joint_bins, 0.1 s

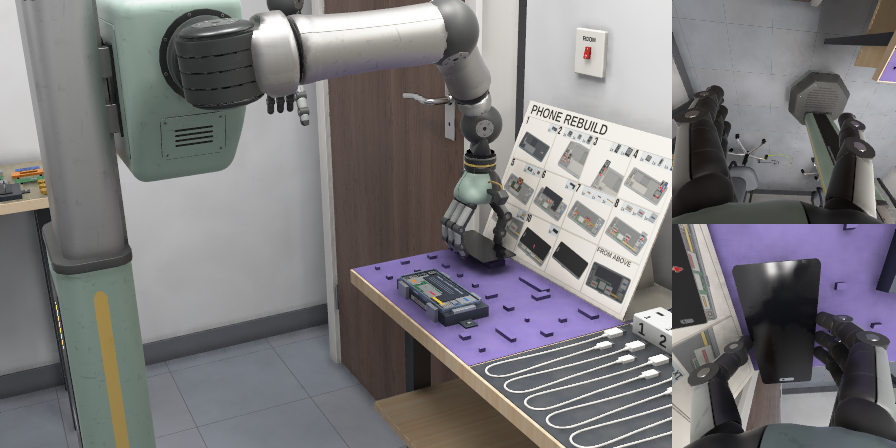R joints 95 3 -125 66 -60 19 -23, 604 -41 40, -1 1 -100, -100 1 1, 72, tips 0 -46 145, 23 43 147, 0 43 147, -23 43 147. L joints 149 67 -137 133 -83 20 -122, 379 349 254, 0 0 -100, 0 -100 0, 126, tips 0 76 145, 23 -74 147, 0 -74 147, -23 -74 147. Torso joints 709. Base. Camera -225 -1324 632, 36 87 -34, 92 -40 -4

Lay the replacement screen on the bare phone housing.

130 132 129 135 127 126 130 115 128 128 128 128 128 128 128 128 128 128 128 128 128 128 128 128 128 128 128 255 128 128 128 128 128 128 128 128 128 128 128 128 128 128 128 128
